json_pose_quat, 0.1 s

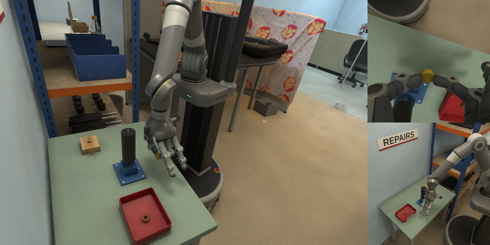R 480 250 80, 0 5 -100, 0 100 5, 18, tips 0 -24 158, 30 110 168, 0 17 161, -30 114 166. Camera 905 732 639, -64 -56 -53, -71 69 12
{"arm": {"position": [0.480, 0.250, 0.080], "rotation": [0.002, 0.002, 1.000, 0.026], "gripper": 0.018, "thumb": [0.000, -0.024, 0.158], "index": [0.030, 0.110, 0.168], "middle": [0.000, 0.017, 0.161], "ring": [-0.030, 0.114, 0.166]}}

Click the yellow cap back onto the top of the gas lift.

{"arm": {"position": [0.491, 0.244, 0.126], "rotation": [0.000, 0.002, 1.000, 0.025], "gripper": 0.003, "thumb": [0.000, -0.015, 0.154], "index": [0.030, 0.109, 0.169], "middle": [0.000, 0.004, 0.154], "ring": [-0.030, 0.110, 0.169]}}
